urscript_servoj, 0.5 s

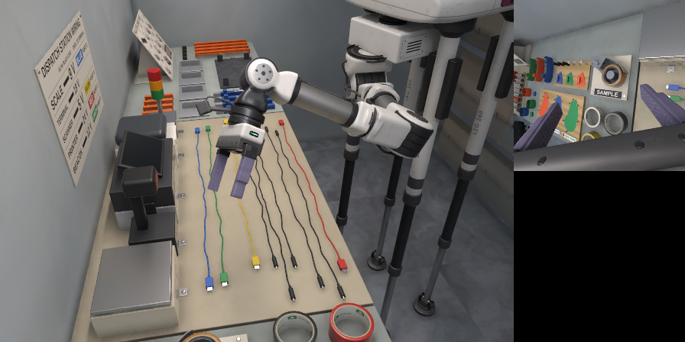R joints -67 94 65 93 -59 -92 -12, 833 282 1174, 56 38 -74, 2 -89 -45, 110. Torso joints 662. Base. Camera 1072 865 1649, -38 -72 -57, -88 48 -2
servoj([-1.1760, 1.6388, 1.1279, 1.6281, -1.0269, -1.6006, -0.2103])
rq_move(0)
set_torso([0.662])
set_base([0.000, 0.000, 0.0000])

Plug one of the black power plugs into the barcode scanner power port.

servoj([-1.2363, 1.7622, 1.3898, 1.6084, -1.0384, -1.5433, -0.5524])
set_torso([0.657])
